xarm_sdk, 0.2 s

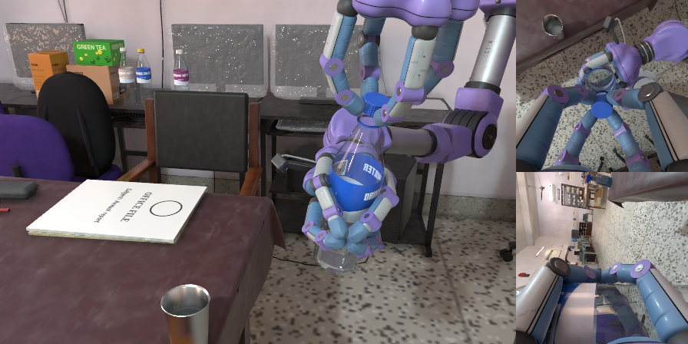R 776 -27 1000, 70 68 -20, -53 32 -78, 8, tips 0 -12 170, 10 -1 169, -2 15 167, -12 2 168. L 740 -29 1175, -8 -26 -96, -45 -85 27, 27, tips 0 24 176, 23 -1 177, -1 -23 178, -23 -1 177. Camera 1147 317 1307, -52 -76 -39, -82 57 -1
right.set_servo_cartesian([776.5, -27.2, 1000.5, -104.3, 36.0, -54.5])
right.set_gripper_position(33)
right.move_thumb(0.0, -12.2, 170.4)
right.move_index(9.7, -0.6, 168.8)
right.move_middle(-1.8, 14.9, 167.5)
right.move_ring(-11.7, 1.7, 167.6)
left.set_servo_cartesian([740.4, -28.7, 1174.6, 164.4, -3.0, -26.9])
left.set_gripper_position(119)
left.move_thumb(0.0, 24.0, 176.4)
left.move_index(23.4, -1.0, 176.7)
left.move_middle(-1.0, -22.9, 177.9)
left.move_ring(-22.8, -0.9, 176.7)

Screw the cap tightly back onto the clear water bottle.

right.set_servo_cartesian([776.6, -27.1, 1002.1, -104.9, 35.9, -54.9])
right.set_gripper_position(0)
right.move_thumb(0.0, -2.1, 165.1)
right.move_index(-8.2, -0.3, 157.7)
right.move_middle(0.5, 1.3, 160.8)
right.move_ring(0.6, -0.9, 161.2)
left.set_servo_cartesian([739.2, -30.4, 1168.6, 164.4, -3.0, -26.9])
left.set_gripper_position(51)
left.move_thumb(-1.0, 18.2, 173.8)
left.move_index(10.4, -2.9, 170.7)
left.move_middle(1.2, -11.2, 172.2)
left.move_ring(-11.8, 0.1, 171.7)
